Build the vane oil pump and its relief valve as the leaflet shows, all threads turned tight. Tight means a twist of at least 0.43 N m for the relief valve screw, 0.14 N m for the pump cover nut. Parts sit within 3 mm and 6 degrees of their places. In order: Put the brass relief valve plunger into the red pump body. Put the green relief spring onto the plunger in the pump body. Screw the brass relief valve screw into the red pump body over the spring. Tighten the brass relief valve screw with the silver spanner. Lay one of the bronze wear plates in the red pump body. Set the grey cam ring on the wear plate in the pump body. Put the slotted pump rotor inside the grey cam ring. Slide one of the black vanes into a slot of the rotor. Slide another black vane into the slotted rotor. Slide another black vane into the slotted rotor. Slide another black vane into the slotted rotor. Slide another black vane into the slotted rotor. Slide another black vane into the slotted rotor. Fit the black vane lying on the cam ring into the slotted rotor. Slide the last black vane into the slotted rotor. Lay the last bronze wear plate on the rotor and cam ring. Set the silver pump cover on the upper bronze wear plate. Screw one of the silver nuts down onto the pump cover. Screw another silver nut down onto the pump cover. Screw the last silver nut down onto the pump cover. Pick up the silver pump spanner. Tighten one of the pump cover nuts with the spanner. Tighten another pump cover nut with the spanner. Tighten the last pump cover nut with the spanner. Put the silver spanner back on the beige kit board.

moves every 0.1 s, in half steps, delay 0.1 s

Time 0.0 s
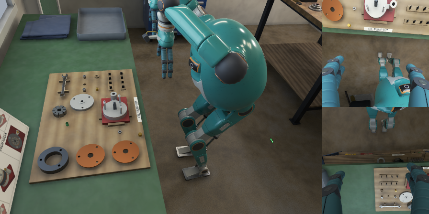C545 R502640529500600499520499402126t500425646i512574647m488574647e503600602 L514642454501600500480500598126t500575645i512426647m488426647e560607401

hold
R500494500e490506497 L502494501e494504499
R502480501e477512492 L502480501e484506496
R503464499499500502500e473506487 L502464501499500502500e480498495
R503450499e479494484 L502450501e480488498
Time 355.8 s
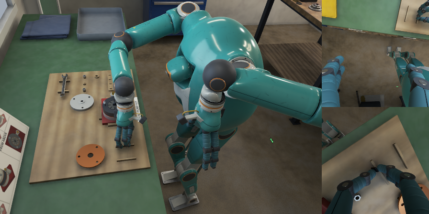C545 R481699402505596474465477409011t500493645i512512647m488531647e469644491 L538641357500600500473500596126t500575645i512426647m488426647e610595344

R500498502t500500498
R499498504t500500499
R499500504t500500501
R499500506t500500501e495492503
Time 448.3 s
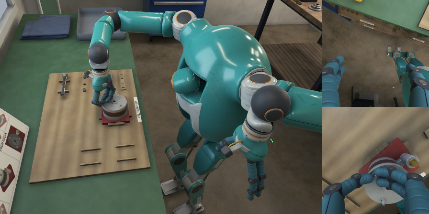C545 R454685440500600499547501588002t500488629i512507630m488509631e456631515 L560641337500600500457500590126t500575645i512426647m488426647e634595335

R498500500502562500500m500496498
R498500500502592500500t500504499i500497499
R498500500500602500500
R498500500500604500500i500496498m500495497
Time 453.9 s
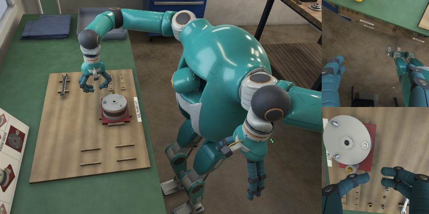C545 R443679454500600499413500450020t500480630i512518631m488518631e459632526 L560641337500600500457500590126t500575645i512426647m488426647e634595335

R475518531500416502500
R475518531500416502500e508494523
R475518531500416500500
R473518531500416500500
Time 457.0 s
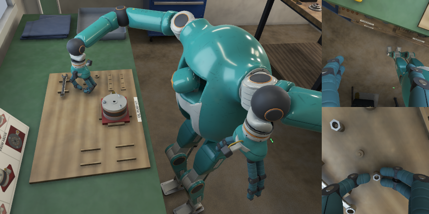C545 R423703478500600500593500464013t500484630i512515631m488515631e465636539 L560641337500600500457500590126t500575645i512426647m488426647e634595335

Rt500503500i500495500m500495500
Rt500503500i500495500m500495500
Rt500504500i500495500m500495500
Rt500502500i500495500m500495500
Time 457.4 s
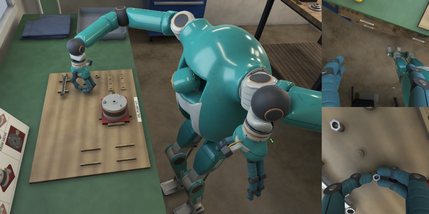C545 R423703478500600500593500464005t500487630i512510631m488510631e465636539 L560641337500600500457500590126t500575645i512426647m488426647e634595335

Rt500500499i500497499m500499499
Rt500502497m500498498
Rt500505496i500497497m500497497
Rt500507496i500496497m500495497
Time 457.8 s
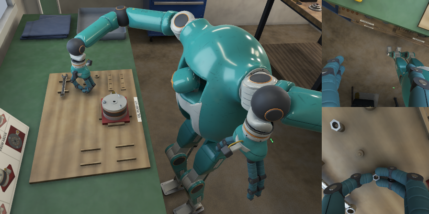C545 R423703478500600500593500464003t500488629i512508631m488508631e465636539 L560641337500600500457500590126t500575645i512426647m488426647e634595335

hold
hold
Ri500495498m500495498
R500492500
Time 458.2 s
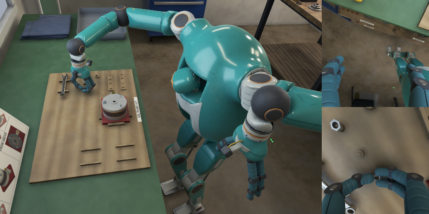C545 R423703478500600500593500464001t500489629i512507630m488508630e465636539 L560641337500600500457500590126t500575645i512426647m488426647e634595335

R500482500
R502462498
R509448492500494500500
R533444470500468500500
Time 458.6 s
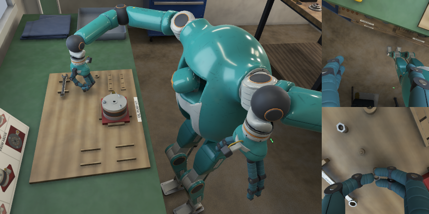C545 R424696477500600500594500466001t500489629i512507630m488507630e465633540 L560641337500600500457500590126t500575645i512426647m488426647e634595335

R561446445500440500500
R575448432500424500500
R577448430500422500500
R579450429500422500500
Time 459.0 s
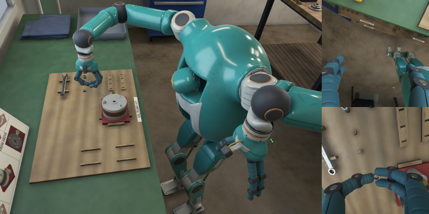C545 R438684464499600499599501515001t500489629i512507630m488507630e462630535 L560641337500600500457500590126t500575645i512426647m488426647e634595335

R579454429500422500500e477486451
R581466427500422500500e478490441
R584478424500418500500
R586486422500416500500
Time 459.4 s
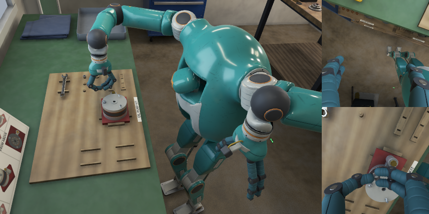C545 R456676448499600499573502568001t500489629i512507630m488507630e457629523 L560641337500600500457500590126t500575645i512426647m488426647e634595335

R584498424502418498500
R567508440500434498500
R549518457500452500500
R526530477500474500500
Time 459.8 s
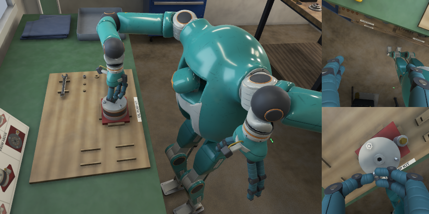C545 R471678435499600500532500595001t500489629i512507630m488507630e455631507 L560641337500600500457500590126t500575645i512426647m488426647e634595335

R508534490
R500526500
hold
hold
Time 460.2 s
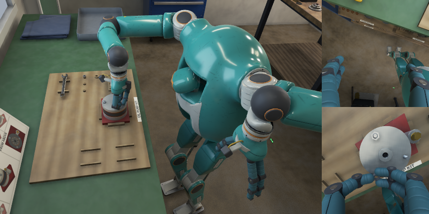C545 R472683434500600500528500596001t500489629i512507630m488507630e455634506 L560641337500600500457500590126t500575645i512426647m488426647e634595335

hold
R498504500
R498508500
R498510500
R500508500
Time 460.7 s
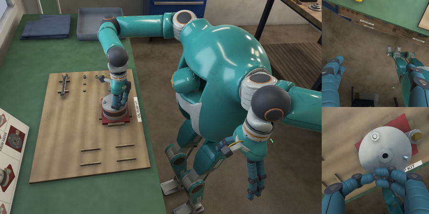C545 R472684434500600500528500596001t500489629i512507630m488507630e455635506 L560641337500600500457500590126t500575645i512426647m488426647e634595335

R500506500
R500506500
hold
hold
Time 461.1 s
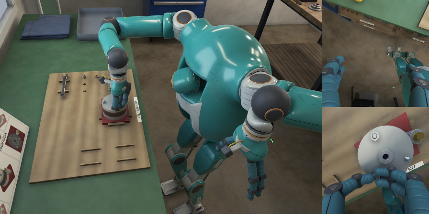C545 R472685434500600500528500596001t500489629i512506630m488507630e455636506 L560641337500600500457500590126t500575645i512426647m488426647e634595335

hold
R498500500500544500500
R498500500500590500500
R498500500500608500500
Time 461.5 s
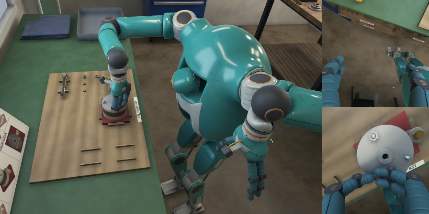C545 R472685434500600500548500588000t500489629i512506630m488507630e456636506 L560641337500600500457500590126t500575645i512426647m488426647e634595335

R498500500500608500500
R498500500500608500500
R498500502500608500500
R498500502500608500500
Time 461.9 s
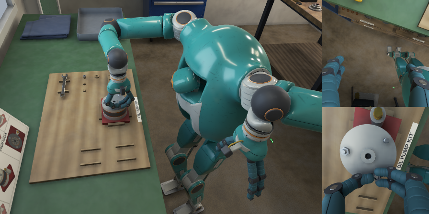C545 R471685435500600500596500527000t500489629i512506630m488507630e456638507 L560641337500600500457500590126t500575645i512426647m488426647e634595335

R500500502500608500500
R500500502500608500500t500506497m500494497
R500500502500610498500e501502504
R500500502500608498500e497480507
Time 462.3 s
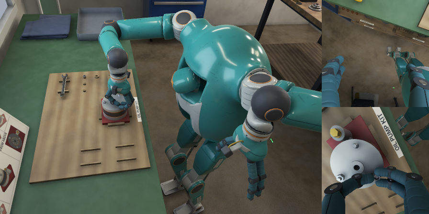C545 R471685435500600500586500450000t500490629i512506630m488507631e456640507 L560641337500600500457500590126t500575645i512426647m488426647e634595335

R500500502500608500500
R502500500500610500500e498492502
R502500500500610500500
R502500500500606500500
